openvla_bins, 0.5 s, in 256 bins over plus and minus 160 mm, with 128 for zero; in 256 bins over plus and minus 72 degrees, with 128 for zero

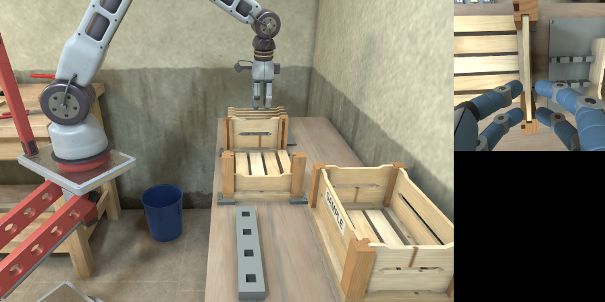R 114 -156 1043, 1 85 52, 1 -52 85, 13, tips 18 -14 146, 18 14 146, -18 14 146, -18 -15 146. Base. Camera 522, -1 -89 -46

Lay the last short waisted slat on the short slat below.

134 107 217 129 128 128 25 128 128 128 128 128 128 128 128 128 128 128 128 128 128 128
